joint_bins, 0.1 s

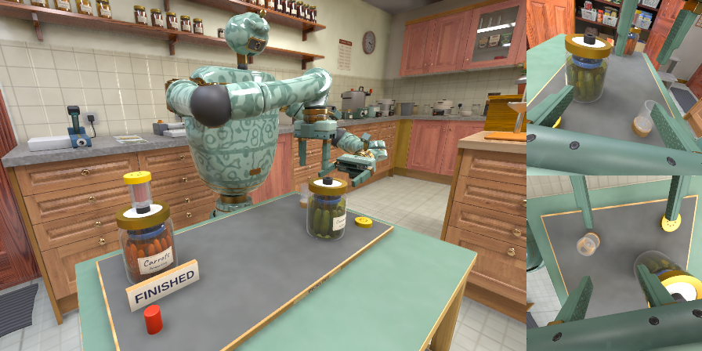R joints 95 21 -80 103 -138 123 126, 468 -48 170, 1 -1 -100, 100 4 1, 64. L joints 56 34 -57 87 143 -66 119, 506 25 117, -10 -96 -26, -99 10 0, 110. Torso joints 248. Base. Camera 859 -615 331, -70 66 -28, 69 72 -2

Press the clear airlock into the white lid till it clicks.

119 123 129 133 118 131 142 148 120 142 132 145 130 131 127 254 128 128 128 128
